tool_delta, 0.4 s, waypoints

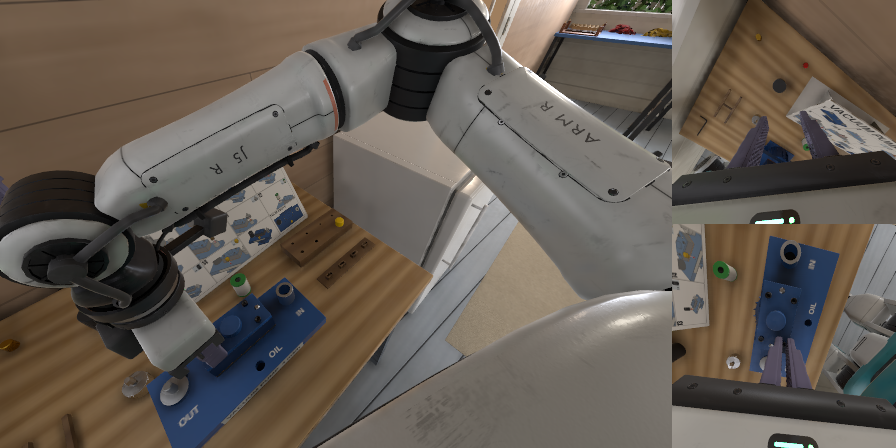R -177 377 111, 0 100 0, 77 0 -64, 8. L -454 224 226, 0 100 0, -1 0 100, 54. Base. Camera 1312, 0 72 70, 100 0 0

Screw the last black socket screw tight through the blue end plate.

R501500500500500499510 L500500500500500499500 B500500500
